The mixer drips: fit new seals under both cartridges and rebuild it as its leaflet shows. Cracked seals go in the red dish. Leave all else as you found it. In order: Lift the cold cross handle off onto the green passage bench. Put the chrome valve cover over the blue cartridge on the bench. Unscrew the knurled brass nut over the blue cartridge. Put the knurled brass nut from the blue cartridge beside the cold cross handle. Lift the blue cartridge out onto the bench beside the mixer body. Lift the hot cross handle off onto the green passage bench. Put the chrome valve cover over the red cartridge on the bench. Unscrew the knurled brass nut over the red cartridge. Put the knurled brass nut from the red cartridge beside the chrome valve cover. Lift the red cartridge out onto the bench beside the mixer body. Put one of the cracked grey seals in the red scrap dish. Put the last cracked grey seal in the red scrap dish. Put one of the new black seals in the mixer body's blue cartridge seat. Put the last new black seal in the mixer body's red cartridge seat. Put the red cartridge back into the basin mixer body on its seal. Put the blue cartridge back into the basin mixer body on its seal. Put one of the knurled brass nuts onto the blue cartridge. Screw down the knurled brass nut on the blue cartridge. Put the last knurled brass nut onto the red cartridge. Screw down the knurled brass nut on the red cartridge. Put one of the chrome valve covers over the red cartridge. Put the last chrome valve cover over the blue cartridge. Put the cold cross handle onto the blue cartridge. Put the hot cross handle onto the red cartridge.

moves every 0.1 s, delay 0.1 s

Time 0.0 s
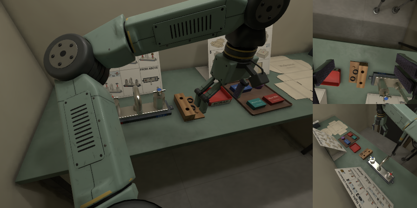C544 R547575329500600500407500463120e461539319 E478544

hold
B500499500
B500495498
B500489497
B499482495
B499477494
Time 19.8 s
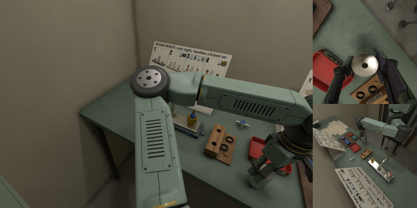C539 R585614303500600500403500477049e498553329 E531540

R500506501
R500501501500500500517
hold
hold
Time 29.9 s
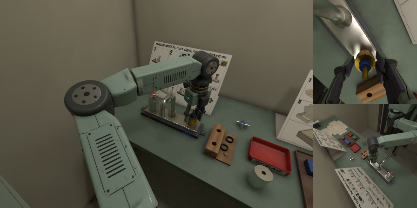C539 R540612363500600500595500532048e463557317 E531540

R500500501500556500500e500514504
R500500500500556501500
R501500500500555500500
R500500500500556500500
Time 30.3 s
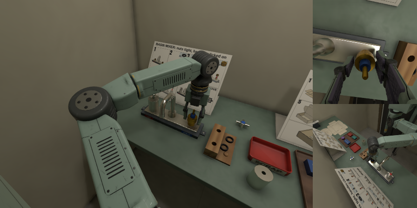C539 R540612363500600500589500454048e463562318 E531540

R500500500500556500500
R500500500500556500500
R500501500500556500500
R500501500500556500500e500496499
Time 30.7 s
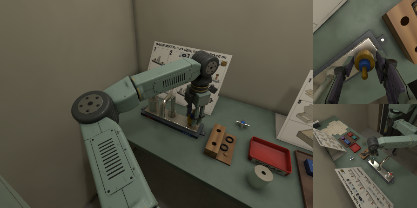C539 R540612363500600500528500404048e463566319 E531540

R500500500500556500500
R500499500500556500500
R500500500500556500500
R500500500500556500500
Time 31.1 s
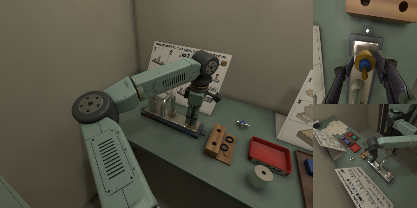C539 R540612363500600500450500413048e463566319 E531540

R500500500500557500500e499492498
R500500500500557500500
R500500500500556500500
R501501500500555500500
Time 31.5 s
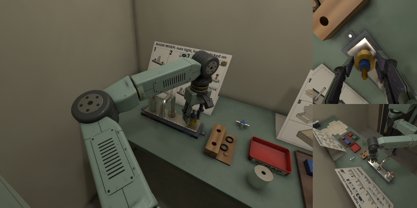C539 R540612363500600500403500477048e463565319 E531540

R500500500500556500500
R500499500500554500500
R500500500500538500500
R500500500500517500500
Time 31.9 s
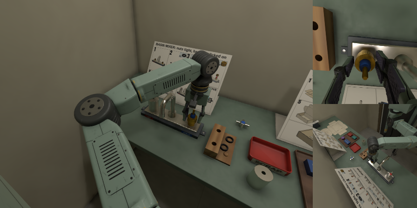C539 R541612363500600500414500551048e463568320 E531540

hold
R499500500500500500477
hold
hold
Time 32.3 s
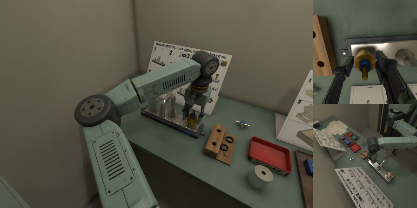C539 R540612363500600500418500557047e463569320 E531540

hold
hold
hold
hold
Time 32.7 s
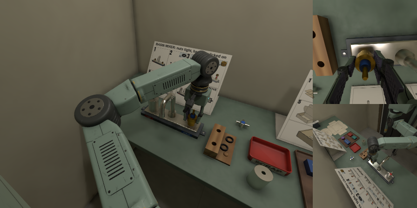C539 R540612363500600500418500557039e463569320 E531540

hold
R500500500500477500500e499486497
R500500500500455501500e498475494
R500500500500445500500
